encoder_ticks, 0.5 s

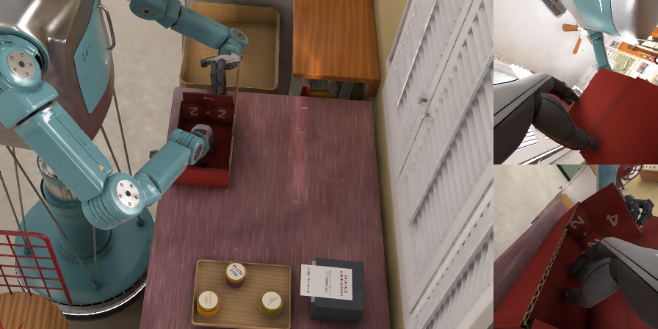R joints 51 28 -93 91 50 -27 -15, 378 -1 789, 17 7 -98, 12 99 9, 28, tips 12 25 124, 21 69 125, 4 68 125. L joints 28 14 -7 34 118 -106 -133, 400 131 879, 14 -93 -33, 18 35 -92, 72, tips 15 -3 126, 21 -88 126, 4 -93 125. Torso joints 380. Base. Camera 513 -1057 2224, -1 59 -81, 99 11 6
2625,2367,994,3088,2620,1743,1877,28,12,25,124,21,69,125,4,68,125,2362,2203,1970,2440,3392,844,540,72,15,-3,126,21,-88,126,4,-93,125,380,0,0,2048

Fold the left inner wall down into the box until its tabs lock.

2625,2364,981,3066,2638,1769,1856,30,14,23,124,21,69,125,4,67,125,2271,2233,1961,2670,3337,991,576,49,16,-16,125,21,-83,126,4,-88,125,380,0,0,2048
